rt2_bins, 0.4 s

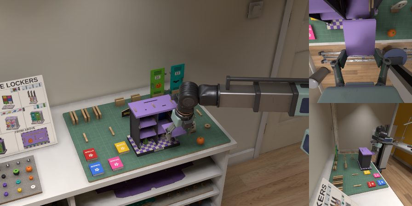R 419 580 142, 26 0 -97, 0 -100 0, 73. Base. Camera -616 1138 1095, 75 -33 -57, -39 -92 1

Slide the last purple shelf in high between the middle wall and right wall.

0 132 131 127 128 128 128 85 128 128 128
